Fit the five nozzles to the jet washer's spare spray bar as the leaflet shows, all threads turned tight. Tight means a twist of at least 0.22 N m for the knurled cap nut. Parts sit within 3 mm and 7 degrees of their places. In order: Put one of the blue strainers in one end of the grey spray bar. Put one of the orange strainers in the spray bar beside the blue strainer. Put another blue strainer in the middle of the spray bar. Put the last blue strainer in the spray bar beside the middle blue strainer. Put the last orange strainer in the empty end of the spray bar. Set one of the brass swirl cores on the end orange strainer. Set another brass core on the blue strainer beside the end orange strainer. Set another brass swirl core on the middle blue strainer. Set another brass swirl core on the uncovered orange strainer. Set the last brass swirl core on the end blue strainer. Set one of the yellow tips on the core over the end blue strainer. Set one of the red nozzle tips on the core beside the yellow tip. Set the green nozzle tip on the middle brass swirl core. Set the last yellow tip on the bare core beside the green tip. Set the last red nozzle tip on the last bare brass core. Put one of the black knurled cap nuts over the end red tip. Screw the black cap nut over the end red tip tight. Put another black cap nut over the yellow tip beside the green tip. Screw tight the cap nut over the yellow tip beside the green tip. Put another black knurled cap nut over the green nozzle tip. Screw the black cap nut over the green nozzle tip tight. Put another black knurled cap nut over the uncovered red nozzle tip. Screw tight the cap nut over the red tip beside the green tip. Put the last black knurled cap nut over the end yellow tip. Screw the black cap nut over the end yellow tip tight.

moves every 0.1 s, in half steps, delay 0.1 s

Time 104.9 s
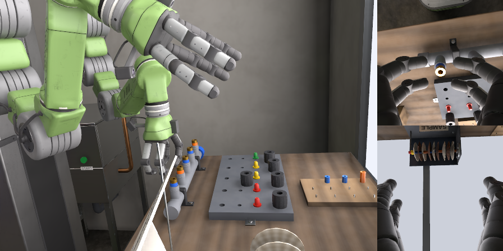C515 R511508357580557483521500598126t518426647i518574647m482574647r482426647e427534399 L478577434500600500536500593034t518525631i518475631m482475630r482525630e438541494

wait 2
Lt500505505i500494505m500494506r500506506
Lt500518513i500479514m500479515r500521515
Lt500534516i500463516m500463516r500537516
Lt500540510i500460509m500460509r500540509
Lt500528502m500474501
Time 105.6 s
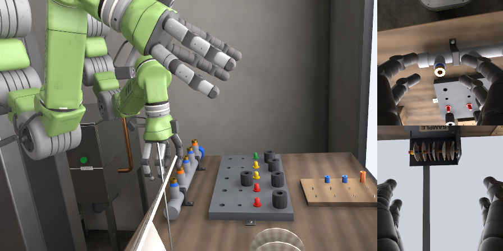C515 R511508357580557483521500598126t518426647i518574647m482574647r482426647e427534399 L478577434500600500536500593091t518552647i518445647m482445647r482555647e438541494

Lt500514498i500488498m500488498r500512498
Lr500503499
hold
L501498502t500495500i500503500m500503500r500497500
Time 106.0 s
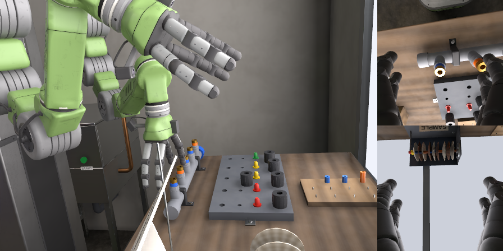C515 R511508357580557483521500598126t518426647i518574647m482574647r482426647e427534399 L478577434500600500536500593126t519574646i518427646m482427646r482573647e438541494

L514500508500494500500t500488500i500509500m500509500r500491500
L529500514500488500500t500487500i500512500m500512500r500488500
L546502523500482500500t500491500i500512500m500512500r500489500
L561504530500480500500t500494500i500512500m500512500r500489500
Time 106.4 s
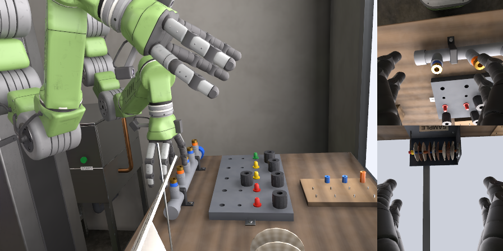C515 R511508357580557483521500598126t518426647i518574647m482574647r482426647e427534399 L482577436500600500531500595107t519561647i518438647m482437647r482562647e440540494

L578506536500478500500t500496500i500512500m500512500r500489500
L591506542499476498500t500496500i500512500m500512500r500489500
L597506544499476498500t500494500i500512500m500512500r500489500
L598506543499476498500t500493500i500512500m500512500r500489500
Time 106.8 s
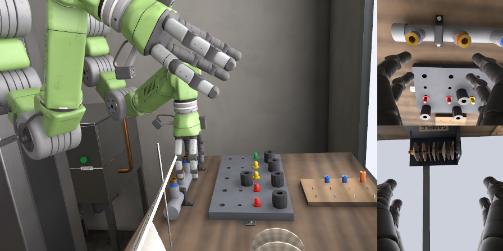C515 R511508357580557483521500598126t518426647i518574647m482574647r482426647e427534399 L500578443500600500514500599087t519555647i518452647m482452647r482549647e449540494

L598508543499476498500t500491500i500512500m500512500r500489500
L597508544499478498500t500491500i500512500m500512500r500488500
L595510545499478498500t500491500i500512500m500512500r500488500
L594510543501476497500t500491500i500511500m500511500r500488500
